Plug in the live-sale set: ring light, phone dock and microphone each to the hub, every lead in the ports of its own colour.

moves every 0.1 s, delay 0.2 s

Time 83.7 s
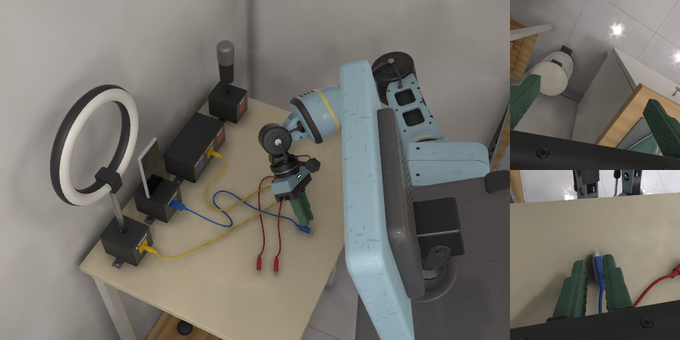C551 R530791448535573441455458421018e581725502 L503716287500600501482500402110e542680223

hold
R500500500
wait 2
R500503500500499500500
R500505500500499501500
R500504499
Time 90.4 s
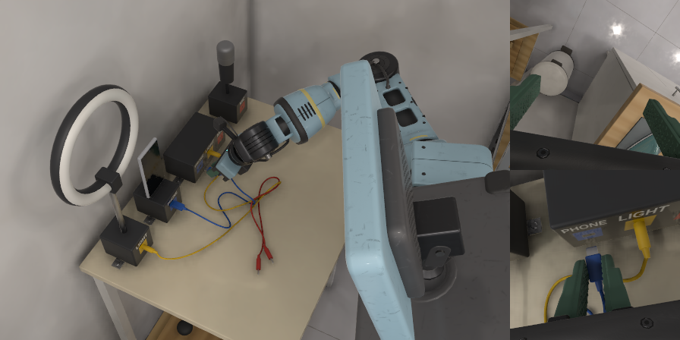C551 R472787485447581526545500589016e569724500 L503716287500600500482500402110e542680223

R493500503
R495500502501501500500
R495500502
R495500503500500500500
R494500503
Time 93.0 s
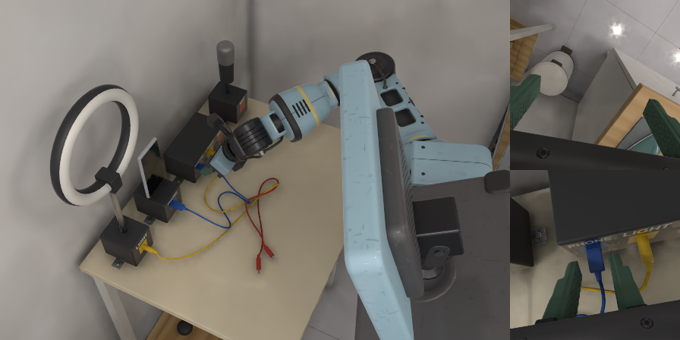C551 R470783485447580526543500590031e568723500 L503716287500600500482500402110e542680223

R515500474499468500500
R514501474500467500500
R514501474500467500500
R514501474500467500503
R515502475500467500500
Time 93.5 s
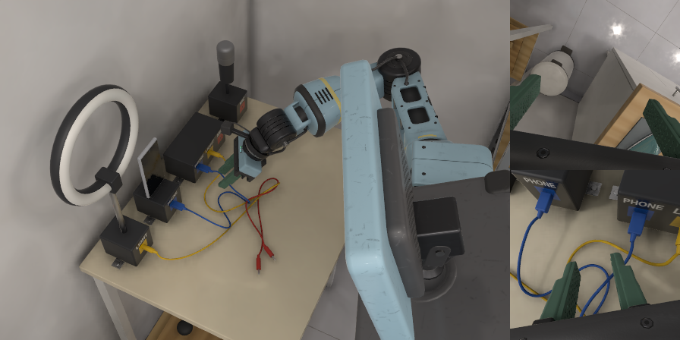C551 R479780472441581495492500600034e582722502 L503716287500600501482500402110e542680223

R515502475500468500500
R515501475500467500500
R515501475500467499503
R515502475500467499500e485499500
R516502475500467500500e483498499
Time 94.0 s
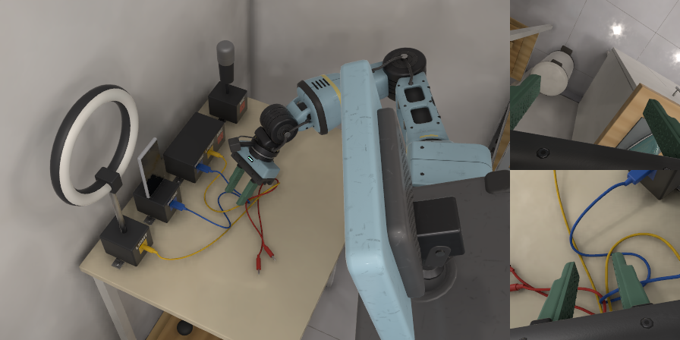C551 R487781458455581462436500577037e583722502 L503716287500600501482500402110e542680223

R516501476500467501500e480500498
R517501476500467500503e479500498
R516501476500467500500
R516501476500467500500
R516502477500468499500
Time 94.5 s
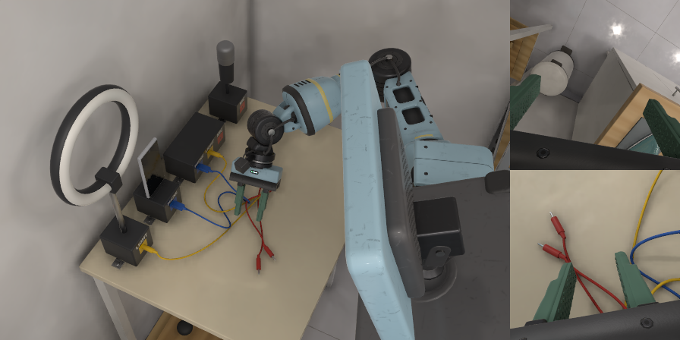C551 R495782444485581443403500525043e574722501 L503716287500600500482500402110e542680223

R515501478501469500503
R515501479501470500500
R513501483500475500500
R508501489500483500500
R505501494500490500500
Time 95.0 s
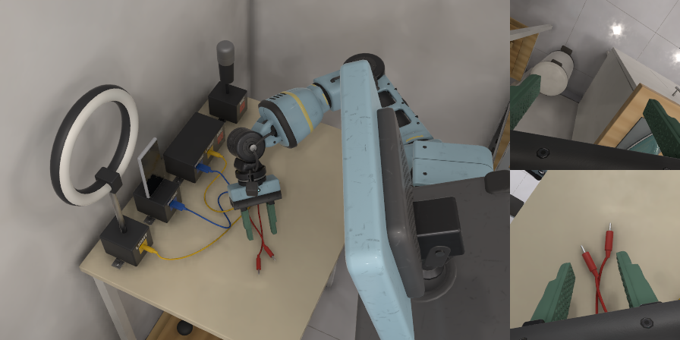C551 R504782432520581445406500466046e559723498 L503716287500600500482500402110e542680223

hold
hold
hold
R502511502500498499474e497500499
R504522504500496499500
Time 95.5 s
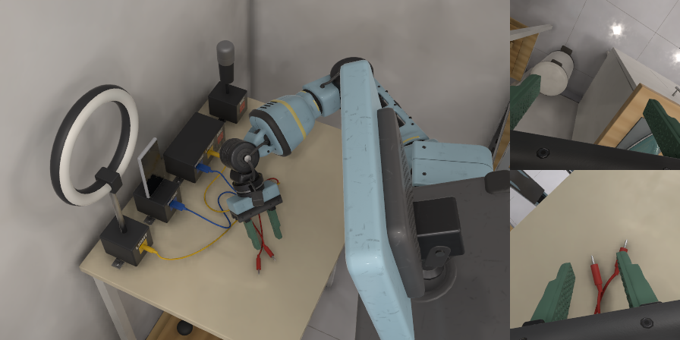C551 R506782428529581449413500450046e554724496 L503716287500600500482500402110e542680223

R504524504500496500500
R503521502500497500500
R502517501500498500500
R500512501
R500508500
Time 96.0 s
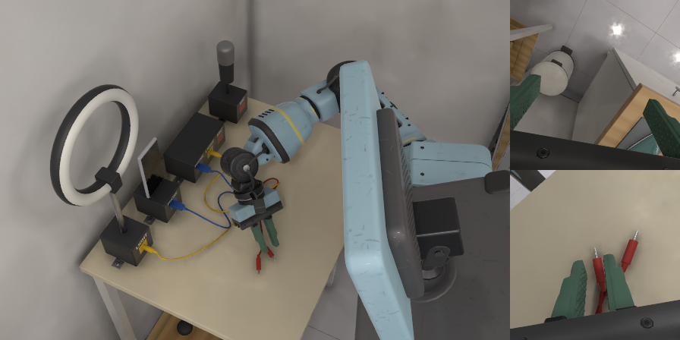C551 R508792430533581451416501446020e553727495 L503716287500600501482500402110e542680223

R500505500
hold
R500501500500500500495
R499501500
R499501499500500500485
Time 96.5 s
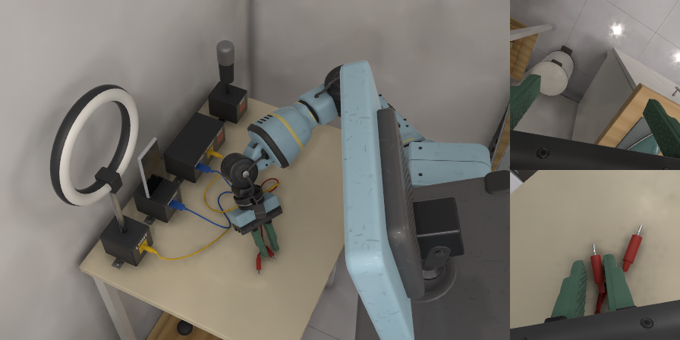C551 R508796430533581451417500445020e552728495 L503716287500600501482500402110e542680223

hold
hold
hold
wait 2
R500483499500504500500
R499465500500509500500
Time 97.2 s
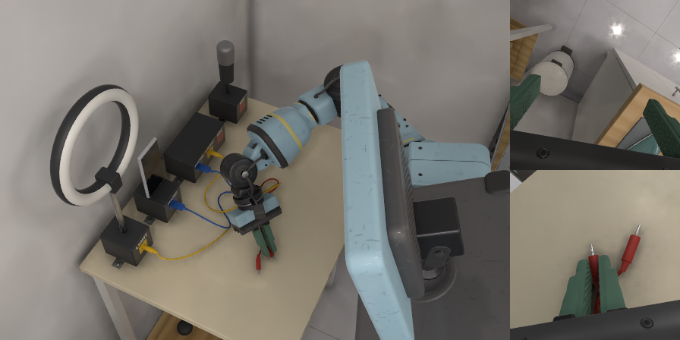C551 R507796430533581451417500445010e552728495 L503716287500600500482500402110e542680223

R499456502500512500500
R499458504500514500500e520482508
R495465514500521500500
R493474526499529500500
R492486534499533500500
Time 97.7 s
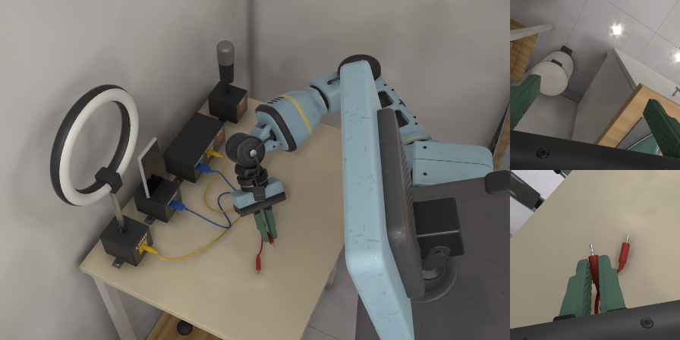C551 R507779430523581446408500460010e559722498 L503716287500600501482500402110e542680223

R491496537500533500500
R490500539500533500500
R490501540500533500500
R490502540500533500500
R490502540500533500500
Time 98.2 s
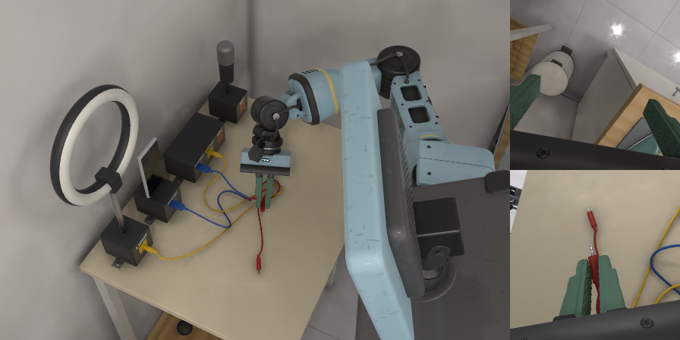C551 R502772448490581442402500518010e581720502 L503716287500600501482501402110e542681223

R490501540500533500500
R491501540501533500500
R491502541501534500500
R491502541500534501500
R491501541500533501500
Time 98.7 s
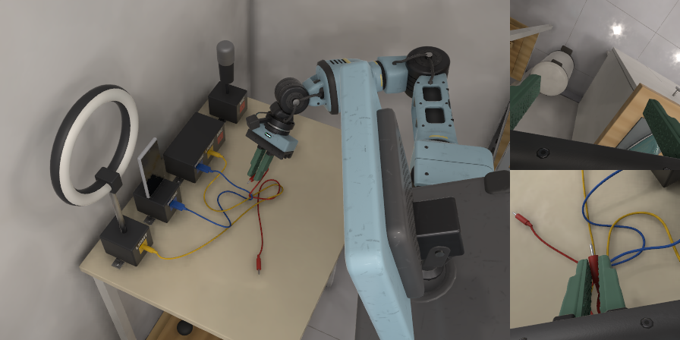C551 R497773473455581462436500577010e599720500 L503716287500600501482500402110e542680223

R492501541500533500500
R492502541500534500500
R491504540500534500500
R488510537500533500500
R486518532500532499500
